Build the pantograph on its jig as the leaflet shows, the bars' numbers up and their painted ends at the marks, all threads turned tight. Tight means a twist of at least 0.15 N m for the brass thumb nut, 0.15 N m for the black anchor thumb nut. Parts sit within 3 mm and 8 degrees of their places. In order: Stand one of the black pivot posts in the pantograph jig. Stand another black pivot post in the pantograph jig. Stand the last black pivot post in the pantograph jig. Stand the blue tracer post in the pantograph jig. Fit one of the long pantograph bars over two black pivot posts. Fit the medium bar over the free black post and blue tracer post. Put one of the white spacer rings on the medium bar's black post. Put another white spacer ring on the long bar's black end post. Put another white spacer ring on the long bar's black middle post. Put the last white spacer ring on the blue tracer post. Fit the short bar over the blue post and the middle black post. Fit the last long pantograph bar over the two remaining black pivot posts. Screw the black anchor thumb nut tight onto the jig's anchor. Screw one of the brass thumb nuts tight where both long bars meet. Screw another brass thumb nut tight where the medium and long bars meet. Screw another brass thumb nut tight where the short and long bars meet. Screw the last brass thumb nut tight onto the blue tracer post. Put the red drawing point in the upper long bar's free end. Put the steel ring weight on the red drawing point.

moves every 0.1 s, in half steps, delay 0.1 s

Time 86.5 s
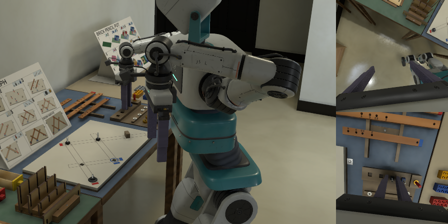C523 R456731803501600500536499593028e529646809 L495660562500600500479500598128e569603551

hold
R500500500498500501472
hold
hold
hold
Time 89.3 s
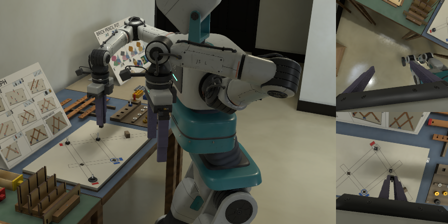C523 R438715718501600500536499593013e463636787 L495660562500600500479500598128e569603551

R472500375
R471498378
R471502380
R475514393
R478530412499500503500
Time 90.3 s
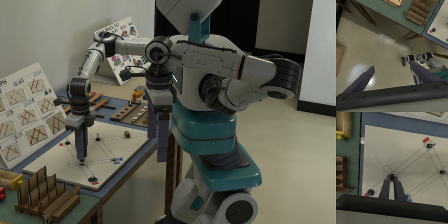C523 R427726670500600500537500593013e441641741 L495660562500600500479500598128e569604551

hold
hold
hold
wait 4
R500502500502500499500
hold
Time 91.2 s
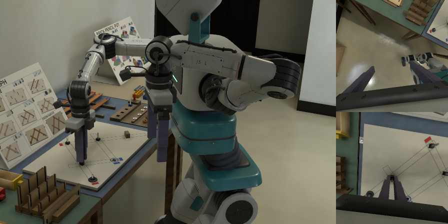C523 R427728670500600500537500593013e441642741 L495660562500600500479500598128e569604551

R500504500
R500506500
R500508500
R500508500
R500508500
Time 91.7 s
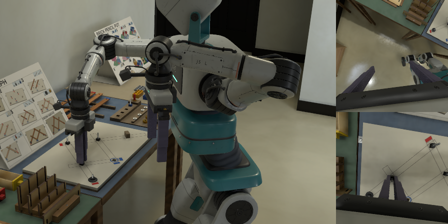C523 R427730670500600501536499593013e441643741 L495660562500600500479500598128e569604551

R500508500
R500508500
R500506500
hold
hold
R500500500
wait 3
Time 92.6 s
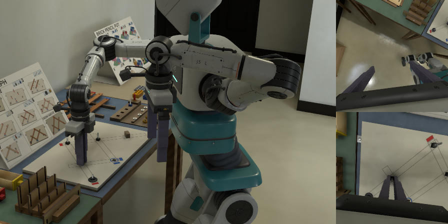C523 R427731670500600501536499593013e441644740 L495660562500600500479500598128e569604551

R500502500500500500515
hold
hold
hold
R500502500
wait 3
R502486499
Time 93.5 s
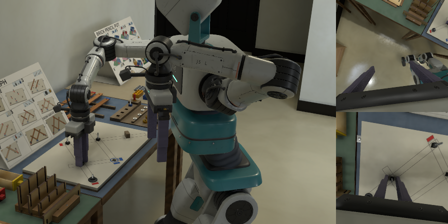C523 R427732670500600501536499593028e441644740 L495660562500600500479500598128e569604551

R503470501
R500448506
R502432516
R510434539
R515452567e517466571
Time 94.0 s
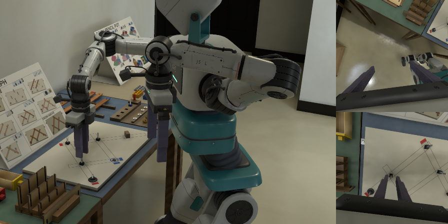C523 R428721671500600500536500593028e441639744 L495660562500600500479500598128e569604551

R522474595
R525492613
R527500621
R529500620
R529502620
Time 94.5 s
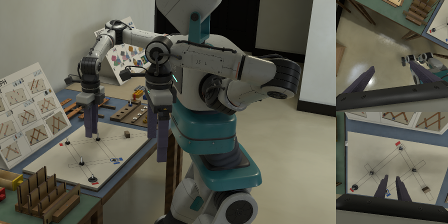C523 R433714697500600500536500593028e450635770 L495660562500600500479500598128e569604551

R529502622
R529502622e595508593
R527500621e605506584
R527500621
R529500620
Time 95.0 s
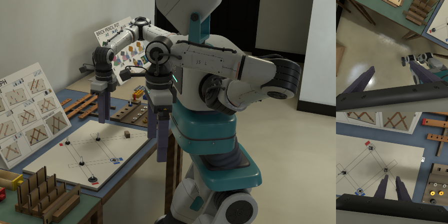C523 R441714730500600500536500593028e475637797 L495660562500600500479500598128e569604551

R529502620
R527502621
R527500623
R527500623
R527500623e599520504
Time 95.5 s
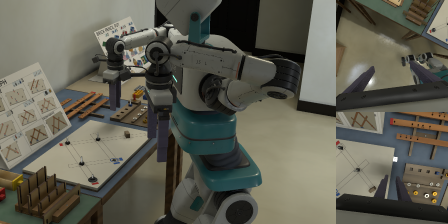C523 R449714763500600500536500593028e509644809 L495660562500600500479500598128e569604551

R527500621e581520497
R527502621e569518493
R526502619500500500500
R524502609
R522506595
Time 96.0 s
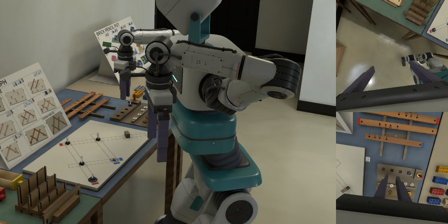C523 R457715796500600499536501593028e531648808 L495660562500600500479500598128e569604551

R515520572
R510534546
R505534522e502504499
R501524508e502506499
R499512503e502506499
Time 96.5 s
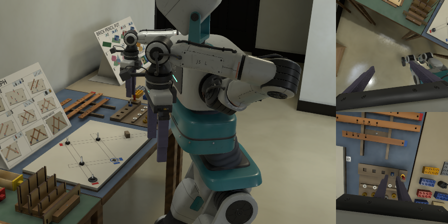C523 R461721813500600499536501593028e535648807 L495660562500600500479500598128e569604551

hold
hold
hold
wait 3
R497510499
R497522497
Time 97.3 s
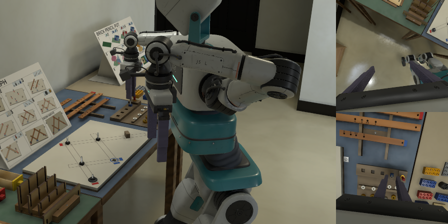C523 R461722813500600500536500593028e535649807 L495660562500600500479500598128e569604551

R499534498
R500540500
R500532500
R500520500
R500510500
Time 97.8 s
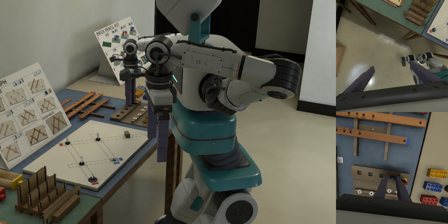C523 R460730813500600500536500593028e534649808 L495660562500600500479500598128e569604551

hold
hold
R500500500500500500472
hold
hold
hold
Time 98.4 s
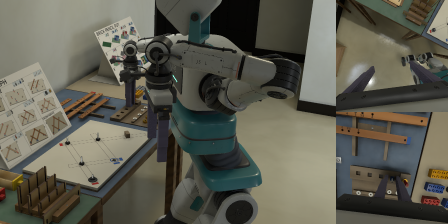C523 R460732813500600500536500593022e534649808 L495660562500600500479500598128e569604551

hold
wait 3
R500486500
R499472498
R500450494e506506498
R499432487
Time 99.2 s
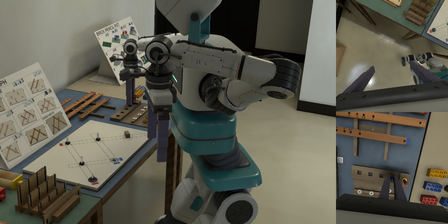C523 R460729813500600500536500593013e534648808 L495660562500600500479500598128e569604551

R494434466
R490448439
R485468411
R483488392e468498507
R482498384e456500508
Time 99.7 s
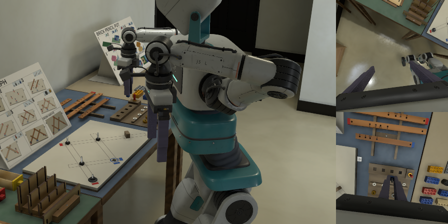C523 R458714800500600500536500593013e533648808 L495660562500600500479500598128e569603551

R481500382e438492507
R480500380e429486506
R482500380e416482502
R483500381e407482495
R487500380
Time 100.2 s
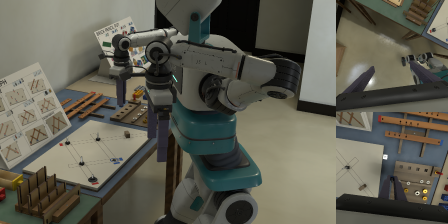C523 R453714768500600501536499593013e515645809 L495660562500600500479500598128e569604551

R489500379
R493500379
R497500380e381474450
R499500379
R502500380
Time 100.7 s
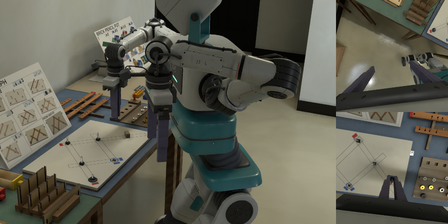C523 R451714735500600501536499593013e484639802 L495659562500600500479500598128e569603551

R506500380
R508500380e401482403
R511500381
R512500382
R510506390
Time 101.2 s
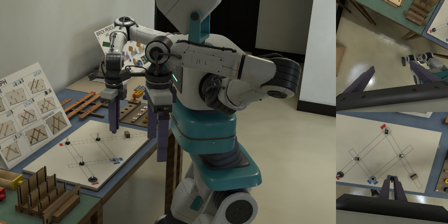C523 R453714702500600501536499593013e454634776 L495660562500600500479500598128e569603551

R507524408
R506542430e472518427
R503554460
R499554483
R498542496
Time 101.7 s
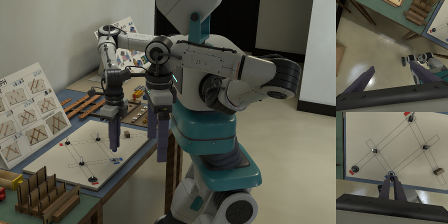C523 R455722680500600500536500593013e443638753 L495660562500600500479500598128e569604551

R498526501
R498512501
hold
hold
hold
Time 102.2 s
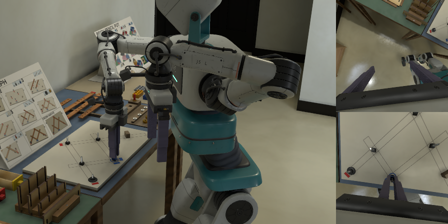C523 R455728680500600500536500593013e443642752 L495660562500600500479500598128e569604551

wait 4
R501500502501500502500
R501502502
R500504500
R500506500
R500508500
R500508500
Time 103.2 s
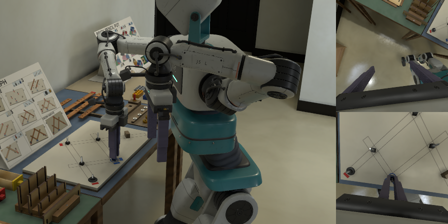C523 R455729680499600500536500593013e443642752 L495660562500600500479500598128e569604551

R500508500
R500508500
R500508500
R500506500
hold
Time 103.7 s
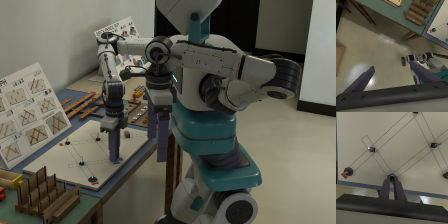C523 R455731680499600500536500593013e443644751 L495660562500600500479500598128e569604551

hold
R500500500
hold
hold
hold
R500500500500500500515
R500502500
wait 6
R500488500
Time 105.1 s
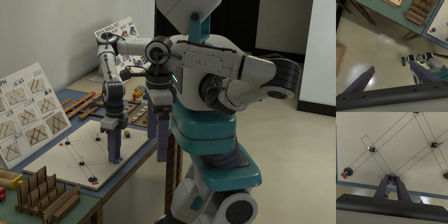C523 R455732680499600500536500593028e443644751 L495660562500600500479500598128e569604551

R501474502
R498450505500502500500
R496434512500504500508
R487436531500512500500
R480450556502520499500
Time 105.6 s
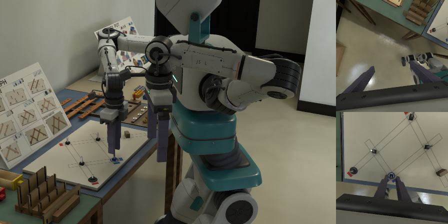C523 R455722681499600500538501593028e444639754 L495660562500600500479500598128e569604551

R469472582502528499500e537480584
R462490600500534500500
R459498610500538500500
R461500614502538499500
R460502612502538499500
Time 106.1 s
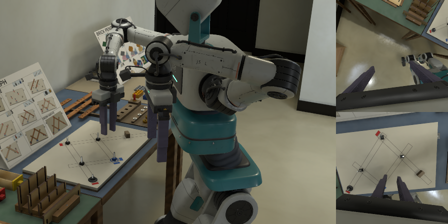C523 R446714704499600500562501579036e456635778 L495660562500600500479500598128e569604551

R457502611500538500500
R458500613500538500500
R458500613502538499500
R458500613502538499500
R458500613503538501500
